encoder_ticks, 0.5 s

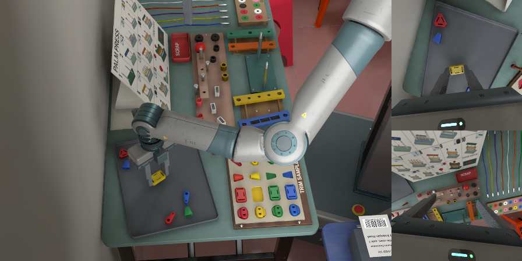R joints 90 4 -100 84 -89 80 -100, 597 85 977, 0 0 -100, 0 -100 0, 128. L joints 22 48 -17 76 50 -90 -33, 552 576 756, 0 0 -100, -55 -84 0, 45. Torso joints 784. Camera 170 1288 2029, 21 -57 -80, -95 -32 -2
3073,2093,912,2999,1036,2961,905,128,2303,2594,1850,2907,2619,1027,1677,45,784

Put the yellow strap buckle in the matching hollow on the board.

3073,2094,912,3001,1036,2961,906,128,2098,2652,1978,3131,2651,997,1953,41,784
